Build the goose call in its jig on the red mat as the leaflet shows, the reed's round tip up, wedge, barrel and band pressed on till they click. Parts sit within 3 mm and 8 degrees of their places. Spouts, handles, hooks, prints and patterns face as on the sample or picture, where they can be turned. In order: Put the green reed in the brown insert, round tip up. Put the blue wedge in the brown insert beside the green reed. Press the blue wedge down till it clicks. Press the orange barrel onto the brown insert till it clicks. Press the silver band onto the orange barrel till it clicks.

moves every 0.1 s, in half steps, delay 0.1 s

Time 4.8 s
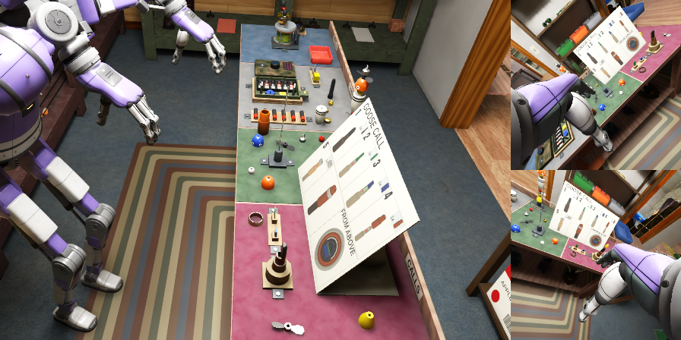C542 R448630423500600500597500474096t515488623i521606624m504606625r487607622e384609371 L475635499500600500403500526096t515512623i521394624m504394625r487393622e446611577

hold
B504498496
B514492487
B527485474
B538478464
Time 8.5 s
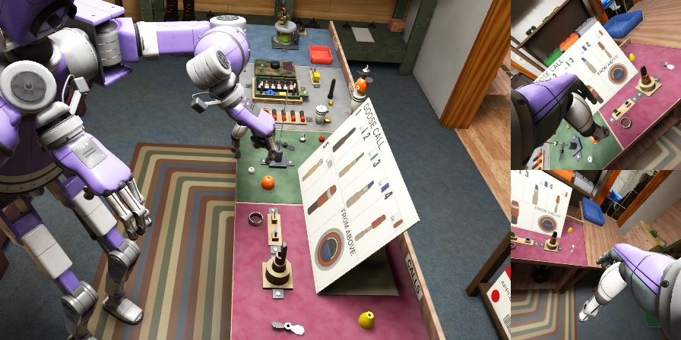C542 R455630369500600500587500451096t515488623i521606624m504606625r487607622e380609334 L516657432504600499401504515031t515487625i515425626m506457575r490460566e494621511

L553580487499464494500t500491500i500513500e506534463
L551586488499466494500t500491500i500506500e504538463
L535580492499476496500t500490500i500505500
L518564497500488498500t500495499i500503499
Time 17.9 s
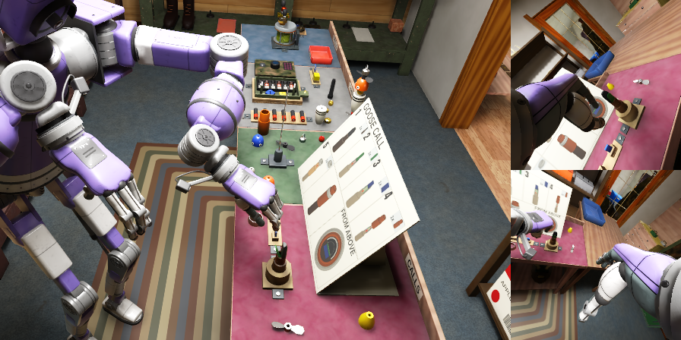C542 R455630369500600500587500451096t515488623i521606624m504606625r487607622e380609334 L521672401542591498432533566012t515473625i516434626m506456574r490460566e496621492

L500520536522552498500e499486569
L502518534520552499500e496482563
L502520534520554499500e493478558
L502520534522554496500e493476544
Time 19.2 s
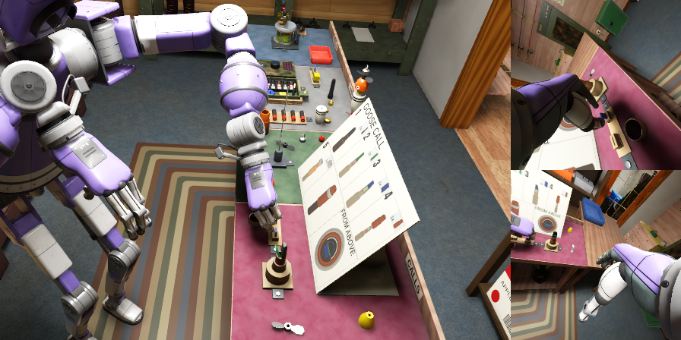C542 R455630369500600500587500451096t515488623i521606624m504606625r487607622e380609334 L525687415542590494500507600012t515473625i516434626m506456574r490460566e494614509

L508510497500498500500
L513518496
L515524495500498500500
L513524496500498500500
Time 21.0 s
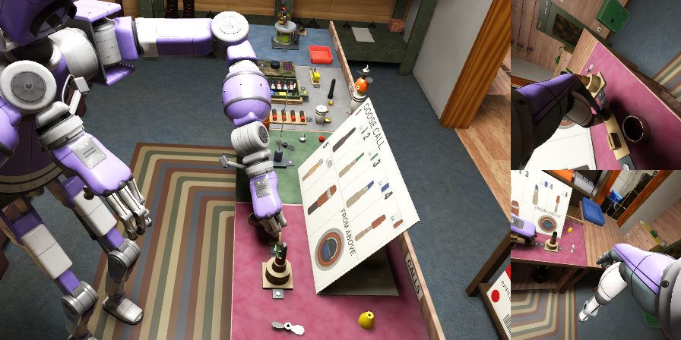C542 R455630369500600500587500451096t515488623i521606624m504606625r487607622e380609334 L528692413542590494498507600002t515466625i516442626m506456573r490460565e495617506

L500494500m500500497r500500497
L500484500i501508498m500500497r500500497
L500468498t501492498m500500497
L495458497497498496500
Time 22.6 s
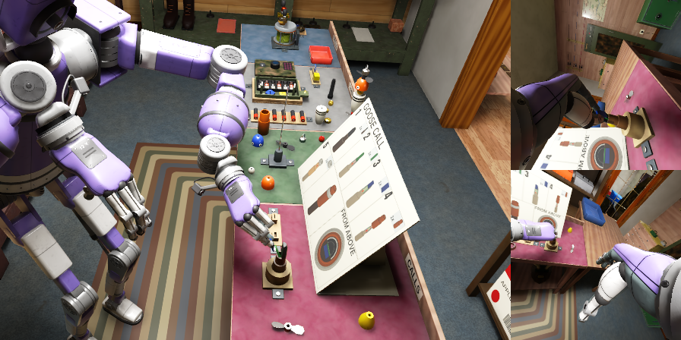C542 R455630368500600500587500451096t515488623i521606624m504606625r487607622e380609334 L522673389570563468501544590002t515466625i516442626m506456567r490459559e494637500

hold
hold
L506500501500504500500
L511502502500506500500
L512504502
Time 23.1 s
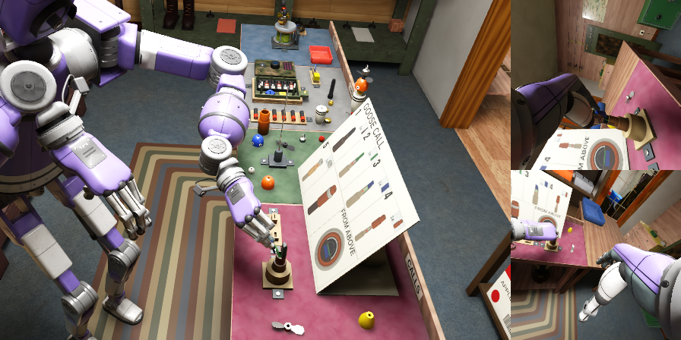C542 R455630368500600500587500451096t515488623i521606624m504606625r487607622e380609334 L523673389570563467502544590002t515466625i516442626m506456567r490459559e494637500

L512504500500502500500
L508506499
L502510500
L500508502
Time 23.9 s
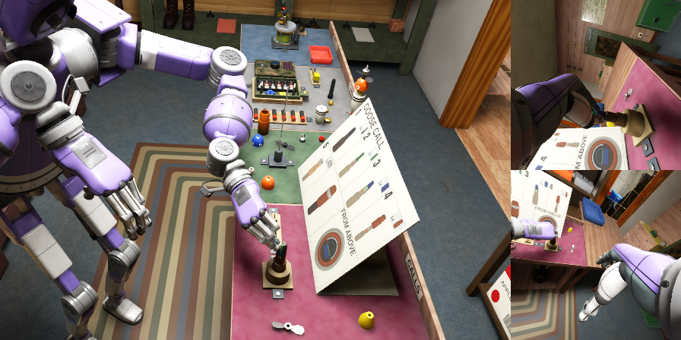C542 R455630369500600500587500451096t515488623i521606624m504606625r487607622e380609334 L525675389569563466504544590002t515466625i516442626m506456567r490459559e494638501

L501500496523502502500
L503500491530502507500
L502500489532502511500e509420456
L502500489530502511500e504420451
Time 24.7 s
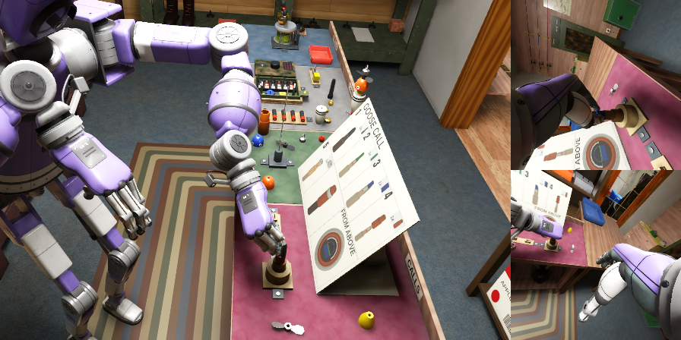C542 R455630369500600500587500451096t515488623i521606624m504606625r487607622e380609334 L526676387560579490503510599002t515466625i516442626m506456567r490459559e495614486

L500500498
hold
hold
L500500500t501494498i501506498
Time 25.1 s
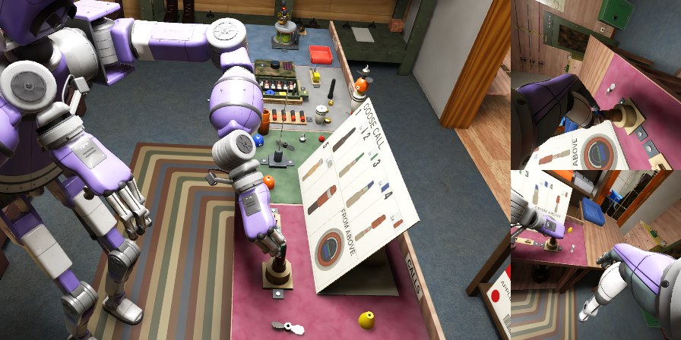C542 R455630369500600500587500451096t515488623i521606624m504606625r487607622e380609334 L526676387559581492503508600002t515466625i516442626m506456567r490459559e495613485

Lt500498500i500502500
Lt500501500i500499500
Lt500501500i500499500
Lt500502500i500498500
Lt500502500i499497500
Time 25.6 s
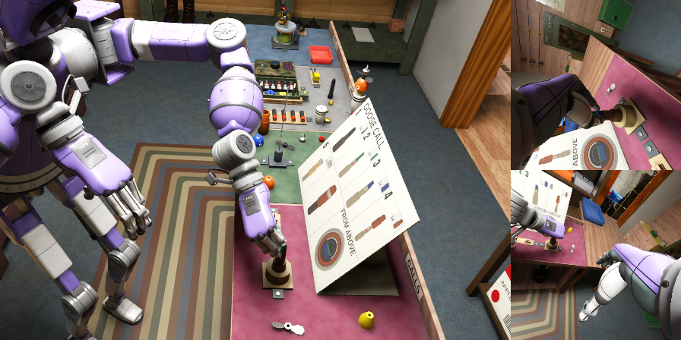C542 R455630369500600500587500451096t515488623i521606624m504606625r487607622e380609334 L526676387559581492503508600004t515468625i516440626m506456566r490459559e495613485

Lt500505500i499494500m500500501r500500501
Li499494499m500501503r500501504
Lt500502499i500496499m500502504r500501505
Li500499499m500502504r500501505
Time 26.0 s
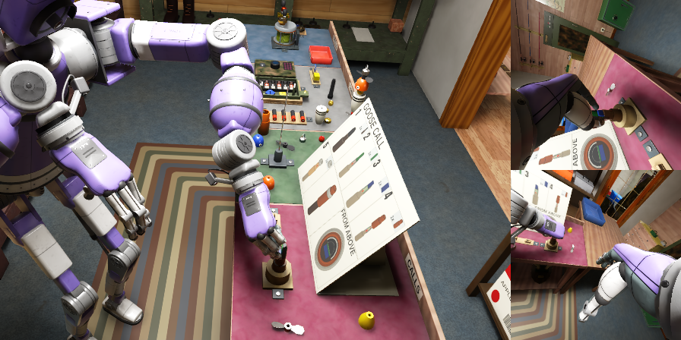C542 R455630369500600500587500451096t515488623i521606624m504606625r487607622e380609334 L526676387559581492503508600011t515472625i515435626m507457568r490459562e495613485

L500498500502500500500m500501503
L496488501508500501500m500500502r500500502
L494480501514500502500
L497482507512502512500m500499501
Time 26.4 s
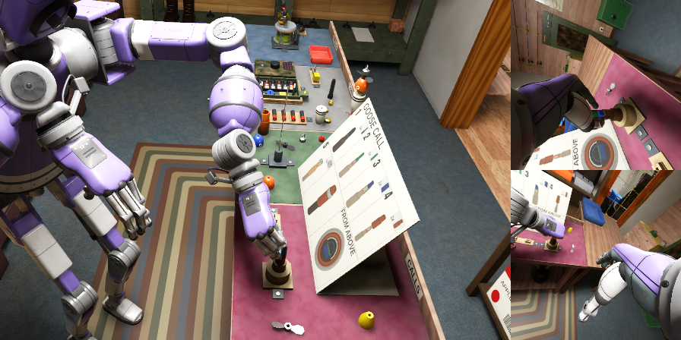C542 R455630369500600500587500451096t515488623i521606624m504606625r487607622e380609334 L526674387558581495503504600010t515471624i515434625m507458572r490460566e494609483

L500488512508502523500m500499501e493466497
L505492517503500528500e497478507
L507496515501498528500m500499501e499492508
L510502512502498524500
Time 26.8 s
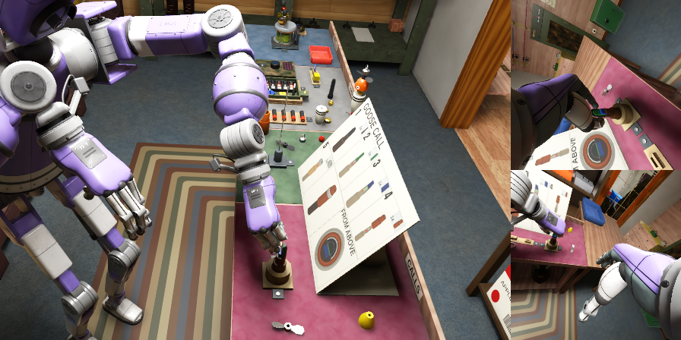C542 R455630369500600500587500451096t515488623i521606624m504606625r487607622e380609334 L526672390545589498504500600011t515471624i515434625m507457573r490460566e493604484

L510506509501500518500m499499501
L505510505500500512500
hold
hold
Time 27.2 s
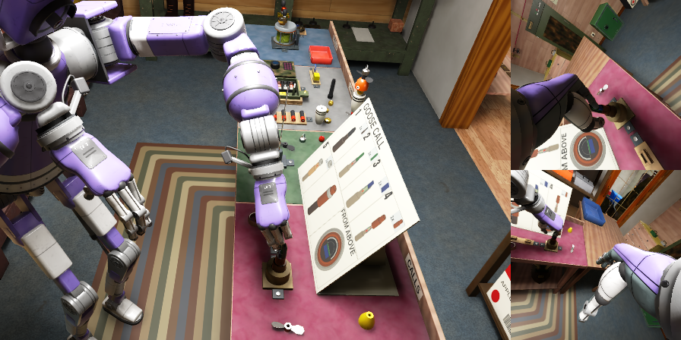C542 R455630369500600500587500451096t515488623i521606624m504606625r487607622e380609334 L527673391534594499503500600011t515471624i515434625m506457574r490460566e494607485

hold
L502502500
L504506499
L506510499
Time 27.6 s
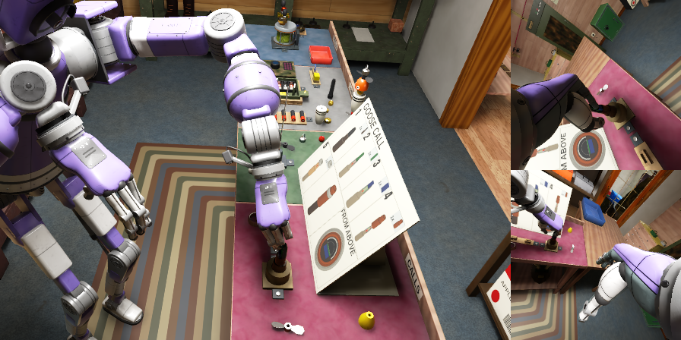C542 R455630369500600500587500451096t515488623i521606624m504606625r487607622e380609334 L527674391534594499503500600011t515471624i515434625m506457574r490460566e494607484

L506514499
L506516501
L509522503
L509526503
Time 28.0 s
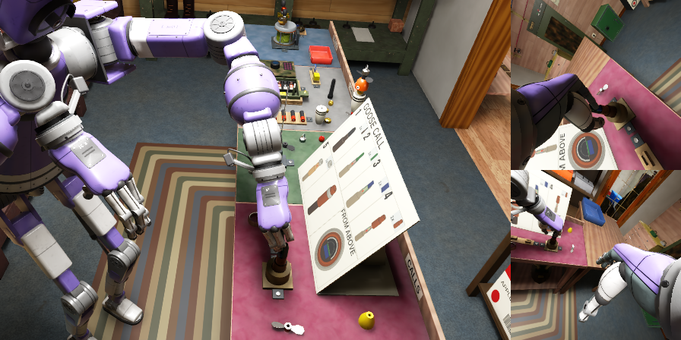C542 R454630369500600500587500451096t515488623i521606624m504606625r487607622e380609334 L528675391534594497503502600010t515471624i515437624m506457574r490460566e494609484

L507532505i499497502
L507538507i499495502
L507542507i499493503
L508542509i499491503
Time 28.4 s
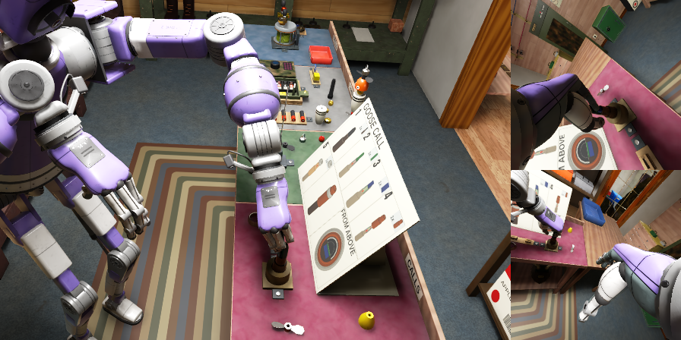C542 R454630369500600500587500451096t515488623i521606624m504606625r487607622e380609334 L528675390535594496504503600008t515471624i516441623m506456574r490460566e494610484

Li498489504
Li498488504
Li498486504
Li498485503
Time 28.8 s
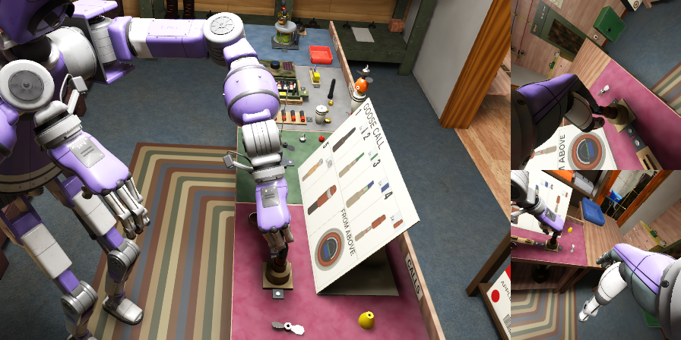C542 R454630369500600500587500451096t515488623i521606624m504606625r487607622e380609334 L527675390535594495504504600008t515471624i516440625m506456574r490460566e494610484

L510546509i498484503
L510550509i498483503
L510550509509500503500i498482503
Li498481503
Li498480503
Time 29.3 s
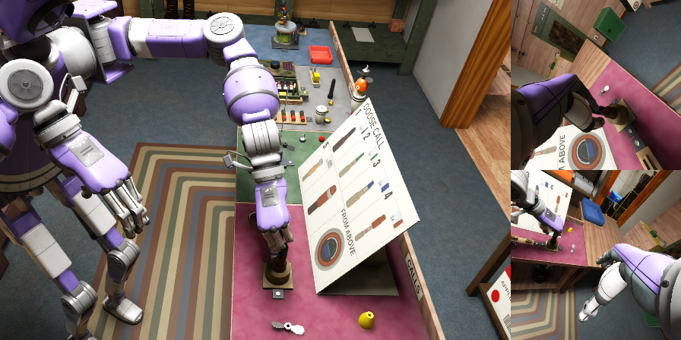C542 R454630369500600500587500451096t515488623i521606624m504606625r487607622e380609334 L527675390535593495504504600008t515471624i516440624m506456574r490460566e494610484

Li498480503
L510546509i498479503
L508530509i498479503e499498492
L505512507i498479503
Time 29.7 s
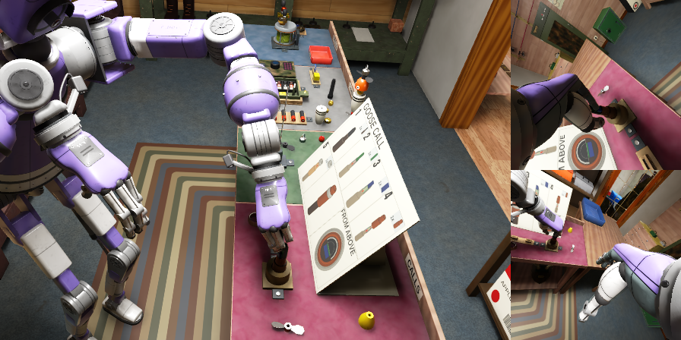C542 R454630369500600500587500451096t515488623i521606624m504606625r487607622e380609334 L527675391535594495504503600010t515471624i515436625m506456574r490460566e494609485

L503500504i498480502
L496488501
L486472500i499494500
L474458502i501512499
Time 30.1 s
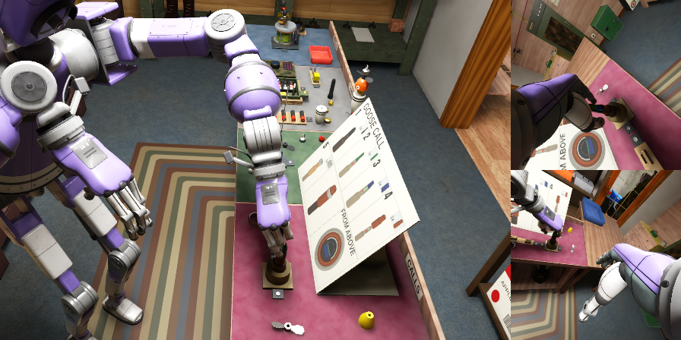C542 R455630368500600500587500451096t515488623i521606624m504606625r487607622e380609334 L526672391534594498504500600020t515472624i514417627m506456574r490460566e494606485

L464460506i501516498
L463468510i501514498
L477482508
L492494503
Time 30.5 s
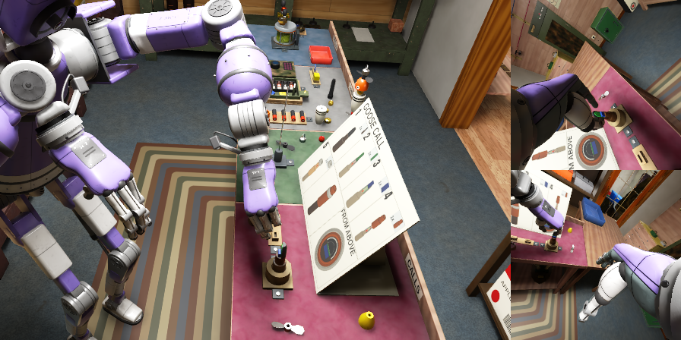C542 R455630369500600500587500451096t515488623i521606624m504606625r487607622e380609334 L519665393534594498504500600012t515472624i515433626m506456574r490460566e493600488

hold
hold
L500502500
Lt500504501i500495501m500500504
Lt500517503i500484502m499496521
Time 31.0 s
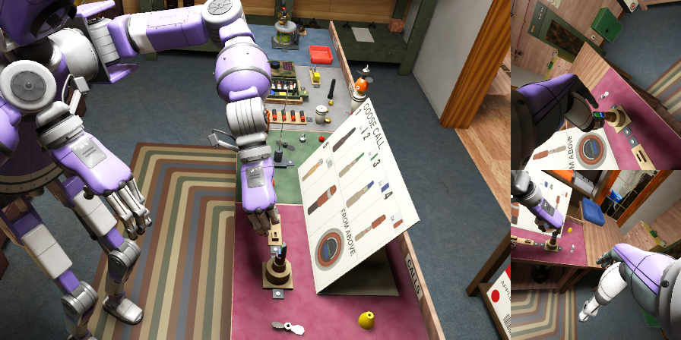C542 R455630369500600500587500451096t515488623i521606624m504606625r487607622e380609334 L519664393534594499504500600012t515472624i515433626m506457575r490460566e493600488

Lt500530502i502471501m499475543
Lt500533498i505469498m500452544
Lt500525496i508477497m501443528
Lm501466509
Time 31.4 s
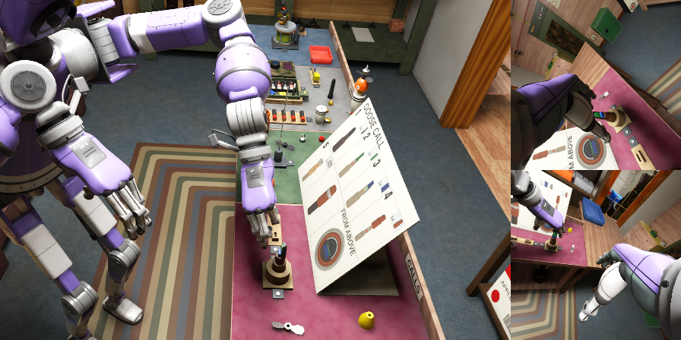C542 R455630369500600500587500451096t515488623i521606624m504606625r487607622e380609334 L519665393534594499504500600086t515507624i520398625m505413625r490460566e493600488

Lm501480501
hold
L500498500t500497501i500502501m500503500
L499480508500498500500t500491501i500508500m500511499e495480505
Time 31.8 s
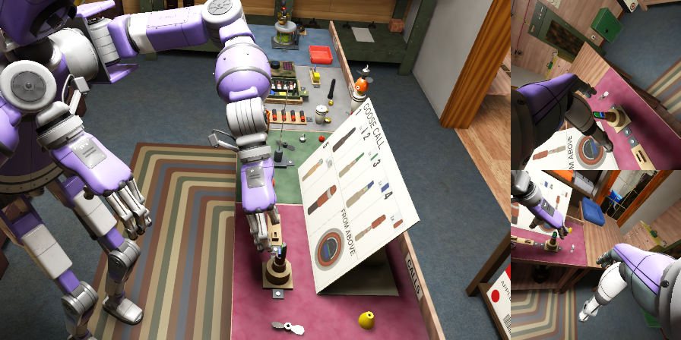C542 R455630369500600500587500451096t515488623i521606624m504606625r487607622e380609334 L519664393534594499504500600096t515512623i524397625m506396626r490460566e493600488

L499464520498492500500t500489501i500511500e494474523
L499474553497482505500t500488501i500510500m500511500e494476552
L498496585495472507500t500489500i500510500m500512500
L497510602495466507500t500488500i500512500m500512500
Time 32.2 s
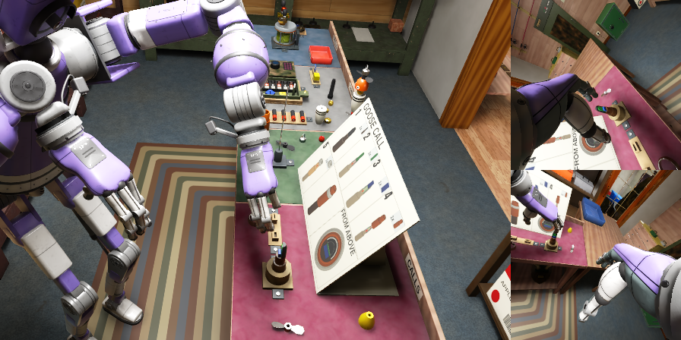C542 R455630368500600500587500451096t515488623i521606624m504606625r487607622e380609334 L519660404532595501491503600072t515498625i523410626m506411625r490460566e491595499

L497514604495466507500t500490500i500511500m500512500
L497514602495466507500t500489500i500509500m500505500
L496514600495466509500t500497500m500505500e483530594
L495514604495464509500t500497500i500503500e477538595
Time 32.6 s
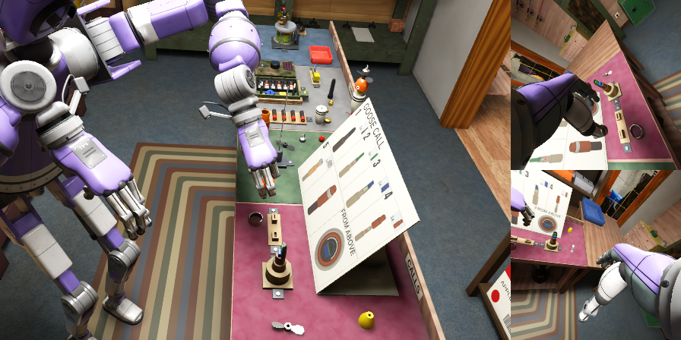C542 R455630368500600500587500451096t515488623i521606624m504606625r487607622e380609334 L518663427526596504465506594048t515485625i523422626m506422625r490460566e488599520

L497514604495466507500t500502500i500501500m501500500e469534592
L497512604495466507500t501492499i500505499m500503499r500500499e462538589
L495512604495466507500t500498500i500501500m500501500r500500501e455550593
L493514607495466509500t501494499i500503499m500503499r500500499
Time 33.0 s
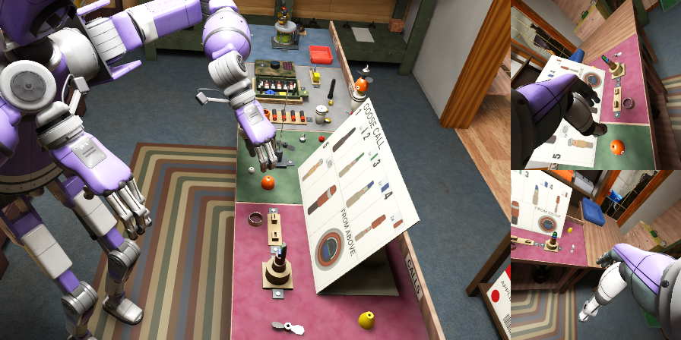C542 R455630368500600500587500451096t515488623i521606624m504606625r487607622e380609334 L517665449520598505442508581042t515482624i523426625m506425625r490460566e480608541

L495512604497466509500t500501500i500498500m500499500r500500501
L495510604497466507500
L495508606495466507500m500499501
L500506608495466507500
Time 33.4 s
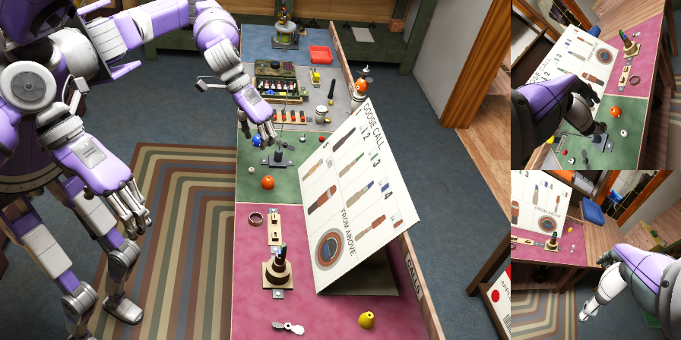C542 R455630368500600500587500451096t515488623i521606624m504606625r487607622e380609334 L515668472513599505423507564043t515482624i523424625m506424625r490460566e465619557

L505506605495466507500
L511504604495466507500
L515500601495466507500e438544527
L521498600495466509500e447538521
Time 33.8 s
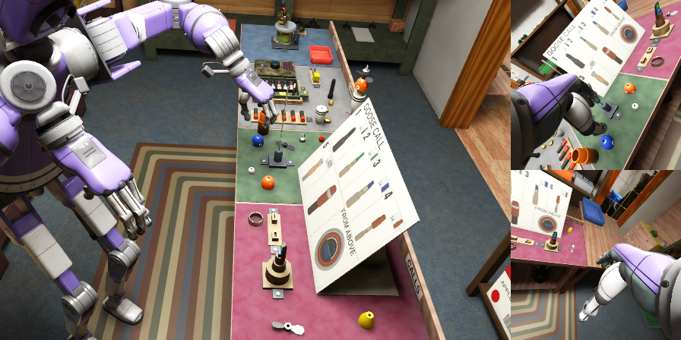C542 R455630369500600500587500451096t515488623i521606624m504606625r487607622e380609334 L517668495507600503409505542043t515483624i523424625m506424625r490460566e449629566

L526498595495466509500e462526512
L530504594497466507500e469518509
L529510590497468505500e473518507
L519528564497478505500
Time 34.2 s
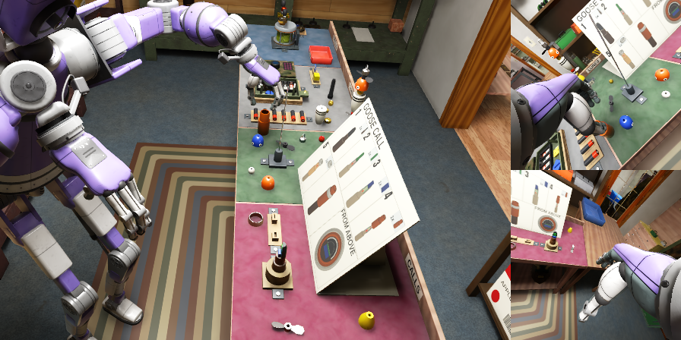C542 R455630368500600500587500451096t515488623i521606624m504606625r487607622e380609334 L522669516501600500402501518043t515483624i523424625m506424625r490460566e442634568

L509538531498488502500
L504528512
hold
hold
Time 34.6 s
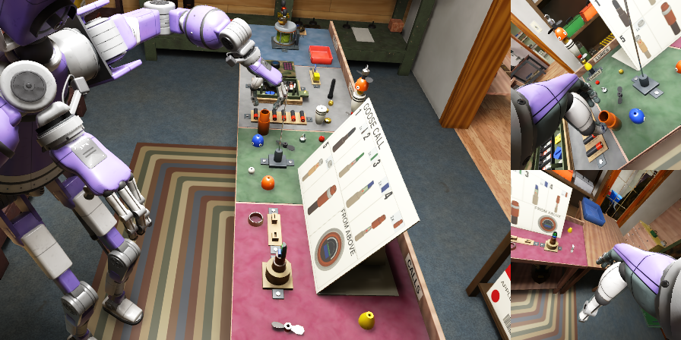C542 R455630368500600500587500451096t515488623i521606624m504606625r487607622e380609334 L524674520500600500401500512043t515483624i523424625m506424625r490460566e440635569

hold
L500516498
L500530498
L500538500
L500540500
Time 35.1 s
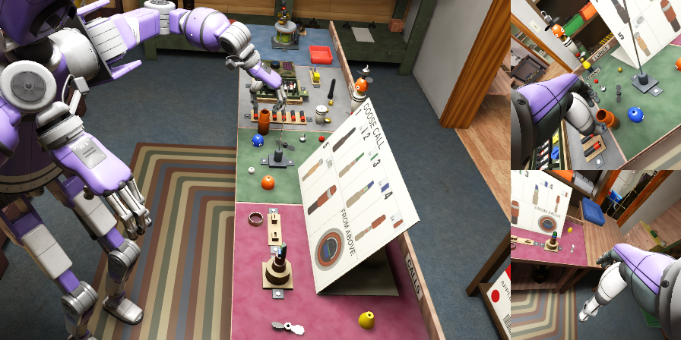C542 R455630369500600500587500451096t515488623i521606624m504606625r487607622e380609334 L524678519500600500401500512043t515483624i523424625m506424625r490460566e440635569

L500534500
L500526500e500508498
L500514500
hold
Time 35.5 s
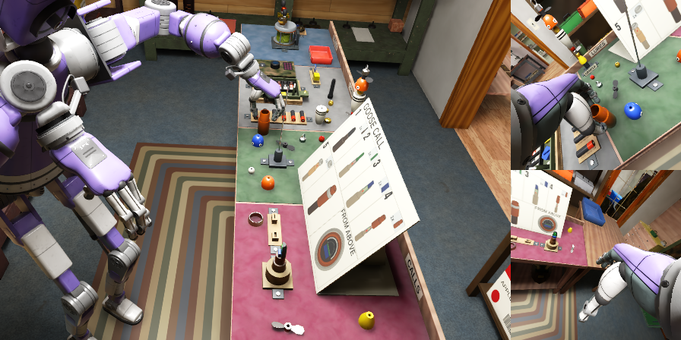C542 R455630369500600500587500451096t515488623i521606624m504606625r487607622e380609334 L524685519500600500401500513043t515483624i523424625m506424625r490460566e439636569

hold
hold
L500500500t500495500i500504500m500505500
hold
Lt500495500i500504500m500505500
